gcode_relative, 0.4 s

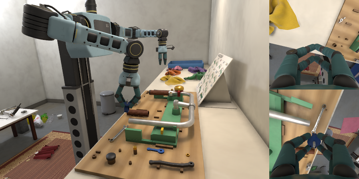R 360 -329 131, -17 1 -99, -95 -28 16, 15, tips 19 -16 130, 19 15 131, -19 15 131, -19 -15 130. L 404 368 204, 0 0 -100, 25 -97 0, 0, tips 19 7 128, 19 -3 126, -19 -4 126, -19 6 126. Base. Camera 597 -934 364, -30 92 -26, 95 30 -6

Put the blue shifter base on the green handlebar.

T1 G91 G1 X-1.5 Y-16.9 Z-23.1 A-1.1 B0.2 C-3.7 S0.2
T2 M100 (thumb) 0.0 22.8 16.6
T2 M100 (index) 0.0 -30.0 27.4
T2 M100 (middle) 0.0 -29.5 27.7
T2 M100 (ring) 0.0 30.2 26.8
